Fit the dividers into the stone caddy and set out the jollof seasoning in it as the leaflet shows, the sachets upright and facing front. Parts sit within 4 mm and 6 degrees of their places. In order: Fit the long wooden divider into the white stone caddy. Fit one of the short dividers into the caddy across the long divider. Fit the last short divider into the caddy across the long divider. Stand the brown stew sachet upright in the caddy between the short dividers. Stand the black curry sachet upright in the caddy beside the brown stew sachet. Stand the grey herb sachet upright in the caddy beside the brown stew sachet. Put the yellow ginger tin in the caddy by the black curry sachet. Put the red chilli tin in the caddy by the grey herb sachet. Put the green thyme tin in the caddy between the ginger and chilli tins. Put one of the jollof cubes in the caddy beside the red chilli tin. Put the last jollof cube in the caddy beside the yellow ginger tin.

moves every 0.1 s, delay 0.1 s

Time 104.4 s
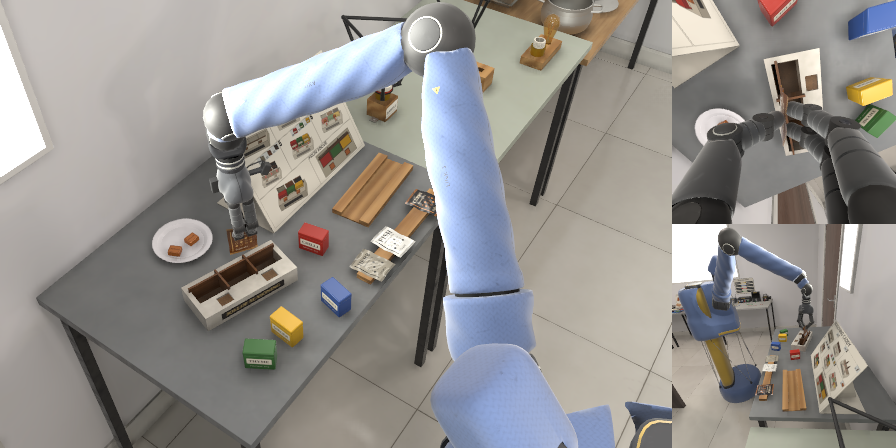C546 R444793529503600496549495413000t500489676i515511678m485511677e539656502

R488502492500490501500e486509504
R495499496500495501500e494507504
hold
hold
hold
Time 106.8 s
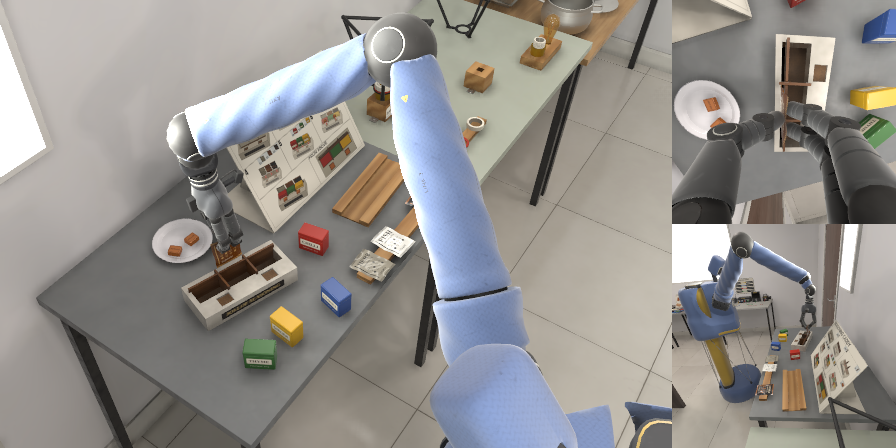C546 R438796525512599502559494420000t500489676i515511678m485511677e527659501

R502501497498500502500e510516516
R506504500496500505500e522521523
R508507502496500506500e525521523
R507509502496500505500
R503511501497500503500
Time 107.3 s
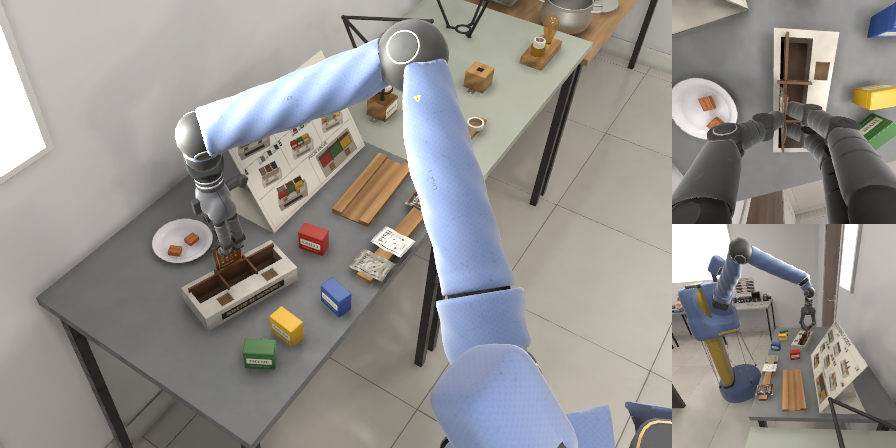C546 R439799525506600497560494420000t500489676i515511678m485511677e536666509

R501513500
R500514499
R500514499
R501508499
hold
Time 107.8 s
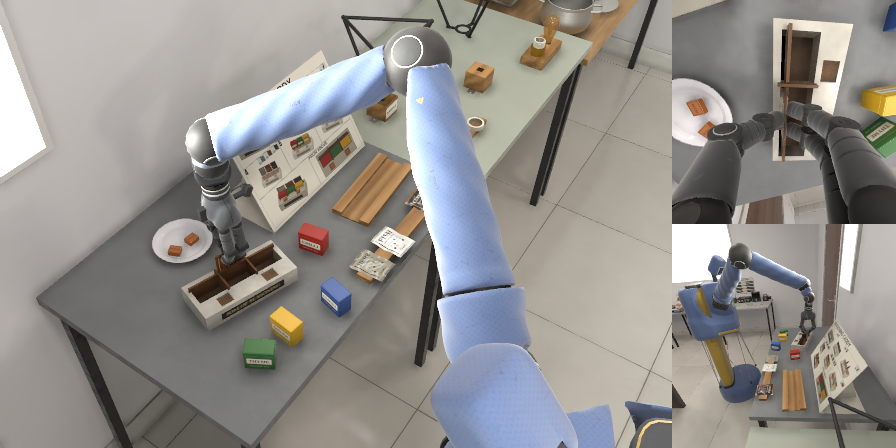C546 R440807526504600495560494420000t500489676i515511678m485511677e537671513

Rt500508497
hold
hold
hold
hold
R500498499
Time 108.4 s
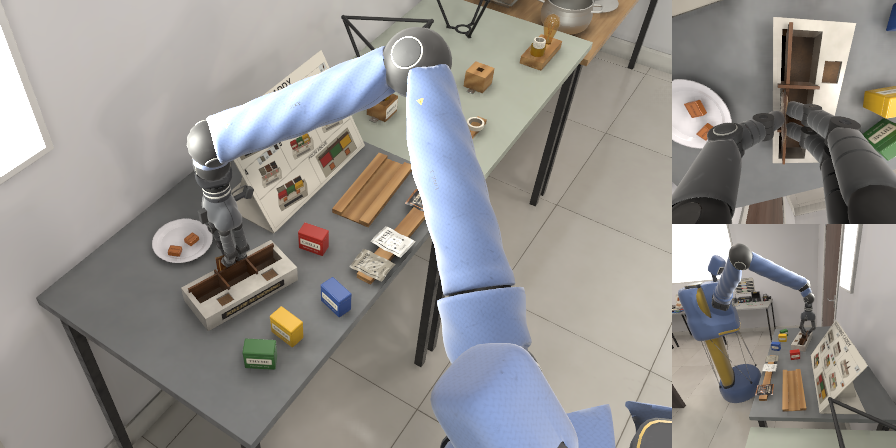C546 R440808526503600495560494420000t500489676i515511678m485511677e537672513

hold
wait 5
Rt500504499i500497499m500497499
Rt500501500i500499500m500499500
Rt500499500i500502500m500502500
Rt500497500i500503500m500503500
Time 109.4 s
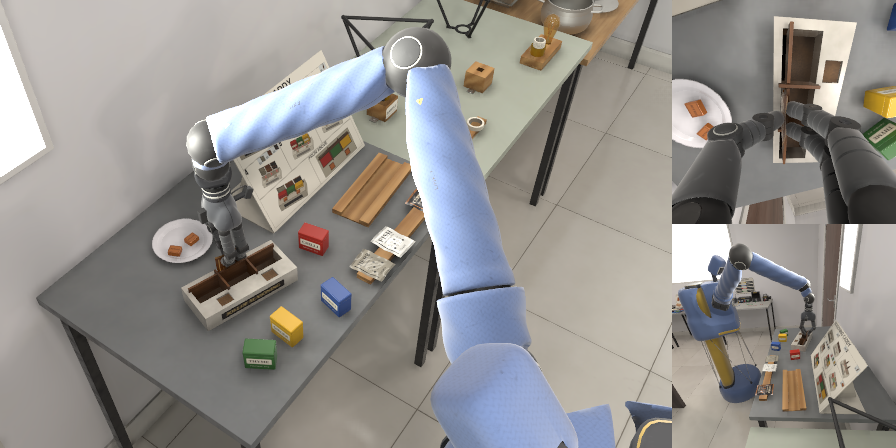C546 R439808526503600495560494420001t500488677i515512678m485512678e537672513

Rt500496499i500504499m500504499
Rt500494500i500504500m500505500
Rm500503500
hold
Ri500501500m500500501
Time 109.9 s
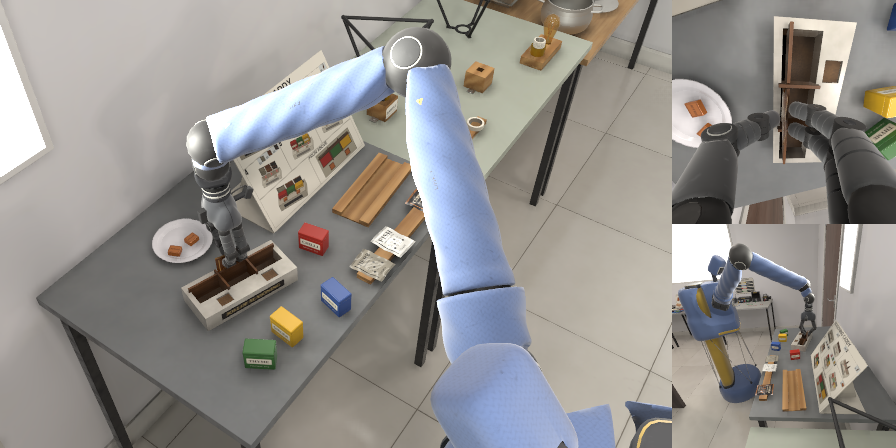C546 R439808526503600495560494420013t500482677i515516678m485517677e537672513

Ri500501500
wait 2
R501486499
R503473500t500496500i500504500m500504500
R512470504t500488500i500512500m500512500
R524475510501499501500t500480500i500520500m500520500
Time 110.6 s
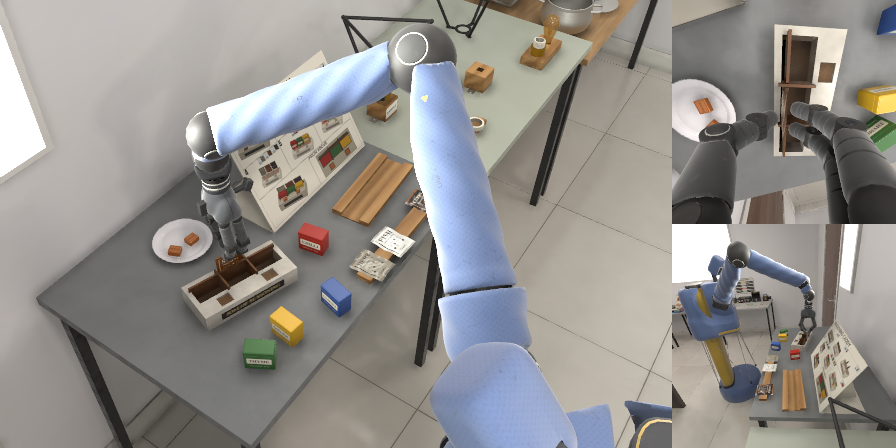C546 R442799527503600495560494420021t500477677i515521678m485521678e541668512

R537484518502498501500t500475500i500523501m500525500
R546493522502497501500t500478500i500523500m500523500e537495501
R550499524502496501500e536490496
R550501524503496501500e538494497
R549503524504496502500e538495497
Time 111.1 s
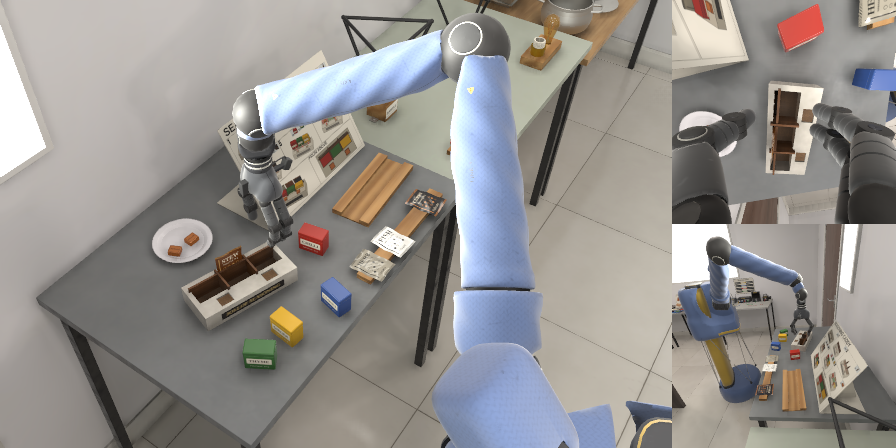C546 R466796540500600499565499424077t500449677i515549678m485549678e565664511

R550505524504496502500e538495496
R551504525504495502500e539499496
R552505525504495502500e541502496
R553506525504495503500e540502494
R552506525504495503500
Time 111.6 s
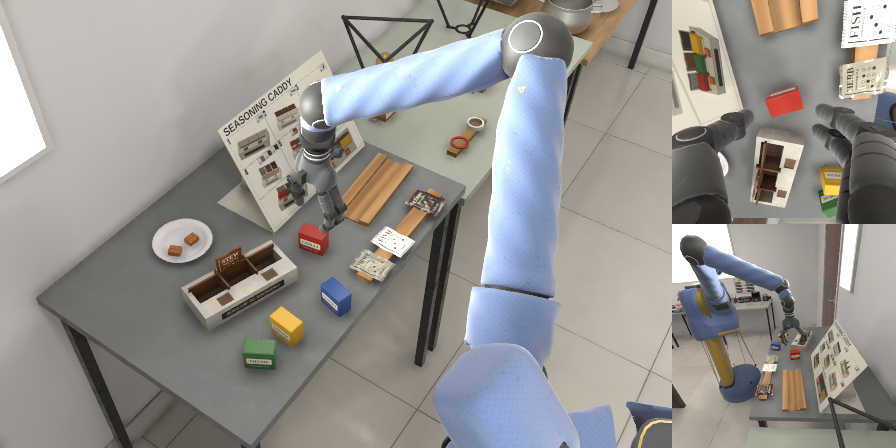C546 R494800555493600505571508430079t500449677i515550678m485550678e590662508

R552506526504495503500
R552505525504495503500
R553505525504495503500
R553506525504495503500
R552505526503495503500
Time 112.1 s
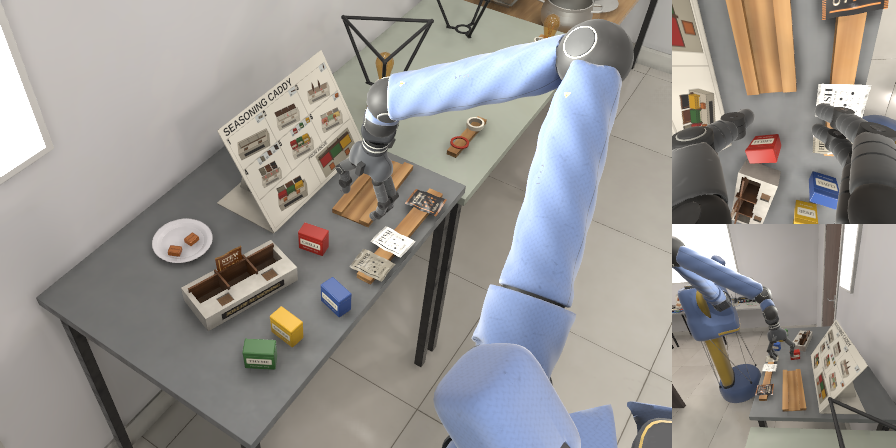C546 R523804570486598511577518439079t500449677i515550678m485550678e610661501

R552505526503496503500
R552506526503496503500
R551505525503496503500
R545504522502498502500
R537504517502499501500
